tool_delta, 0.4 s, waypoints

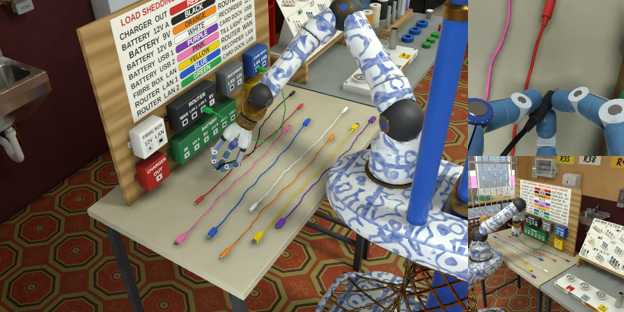R -111 913 1180, -54 82 -17, -65 -28 71, 9, tips 0 -13 146, 11 8 145, -9 6 145. Base. Camera 975, -5 60 80, 100 8 0

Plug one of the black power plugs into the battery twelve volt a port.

R488507490477499530491t500516492i484490489m515485488 B500500500
